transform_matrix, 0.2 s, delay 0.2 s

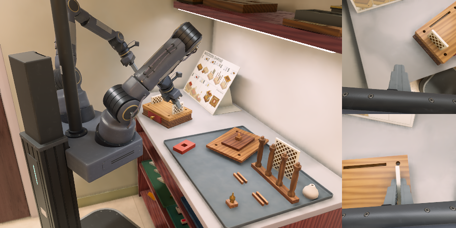R 491 -98 98, 52 -6 -85, -11 -99 0, 6. L 528 246 187, 36 -36 -86, -76 -65 -4, 0. Base. Camera -566 -1025 707, 67 61 -42, 68 -73 1
right matrix: 0.846 -0.114 0.521 0.491 -0.094 -0.993 -0.064 -0.098 0.525 0.005 -0.851 0.098; gripper: 0.006
left matrix: 0.548 -0.757 0.356 0.528 -0.669 -0.652 -0.357 0.246 0.502 -0.043 -0.864 0.187; gripper: 0.000
base: 0.000 0.000 0.000

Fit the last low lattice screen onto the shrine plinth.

right matrix: 0.850 -0.121 0.512 0.491 -0.097 -0.993 -0.072 -0.099 0.517 0.012 -0.856 0.079; gripper: 0.000
left matrix: 0.548 -0.757 0.356 0.528 -0.669 -0.652 -0.356 0.246 0.502 -0.043 -0.864 0.187
